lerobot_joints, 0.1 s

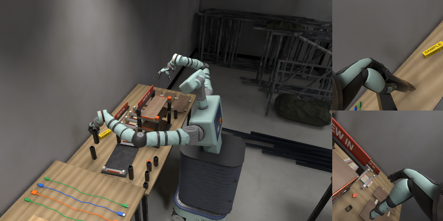R joints 88 99 -33 118 129 -109 82, 467 -309 388, 0 0 -100, 100 0 0, 81, tips 13 -10 103, 18 89 104, 3 90 105. L joints 97 60 -65 59 100 -74 41, 736 307 245, 0 0 -100, -100 5 0, 20, tips 13 -23 104, 17 -56 105, 3 -56 105. Torso joints 150. Base. Camera -103 1332 1336, 26 -77 -59, -95 -33 1
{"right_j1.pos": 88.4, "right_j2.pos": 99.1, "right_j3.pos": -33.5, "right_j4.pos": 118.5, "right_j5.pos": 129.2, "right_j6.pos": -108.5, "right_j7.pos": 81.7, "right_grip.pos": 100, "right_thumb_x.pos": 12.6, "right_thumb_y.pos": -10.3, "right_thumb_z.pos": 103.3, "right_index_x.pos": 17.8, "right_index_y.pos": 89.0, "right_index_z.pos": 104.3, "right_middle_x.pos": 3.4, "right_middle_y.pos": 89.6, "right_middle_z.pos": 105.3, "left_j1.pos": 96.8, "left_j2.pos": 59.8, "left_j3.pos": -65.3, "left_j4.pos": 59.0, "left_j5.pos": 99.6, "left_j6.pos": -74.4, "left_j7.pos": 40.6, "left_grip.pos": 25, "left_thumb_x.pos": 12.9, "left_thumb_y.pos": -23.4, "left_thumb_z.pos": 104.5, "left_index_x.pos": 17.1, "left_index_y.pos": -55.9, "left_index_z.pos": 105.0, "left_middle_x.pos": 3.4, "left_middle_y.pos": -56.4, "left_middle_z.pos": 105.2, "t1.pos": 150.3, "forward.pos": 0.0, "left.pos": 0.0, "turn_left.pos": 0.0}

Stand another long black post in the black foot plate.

{"right_j1.pos": 88.4, "right_j2.pos": 99.2, "right_j3.pos": -33.4, "right_j4.pos": 118.6, "right_j5.pos": 129.2, "right_j6.pos": -108.6, "right_j7.pos": 81.8, "right_grip.pos": 100, "right_thumb_x.pos": 12.6, "right_thumb_y.pos": -10.3, "right_thumb_z.pos": 103.3, "right_index_x.pos": 17.8, "right_index_y.pos": 89.0, "right_index_z.pos": 104.3, "right_middle_x.pos": 3.4, "right_middle_y.pos": 89.6, "right_middle_z.pos": 105.3, "left_j1.pos": 92.5, "left_j2.pos": 68.4, "left_j3.pos": -65.4, "left_j4.pos": 70.5, "left_j5.pos": 97.9, "left_j6.pos": -72.8, "left_j7.pos": 46.4, "left_grip.pos": 7, "left_thumb_x.pos": 14.1, "left_thumb_y.pos": -38.7, "left_thumb_z.pos": 100.2, "left_index_x.pos": 16.8, "left_index_y.pos": -45.8, "left_index_z.pos": 102.2, "left_middle_x.pos": 3.6, "left_middle_y.pos": -50.7, "left_middle_z.pos": 103.3, "t1.pos": 150.3, "forward.pos": 0.0, "left.pos": -0.2, "turn_left.pos": 0.0}
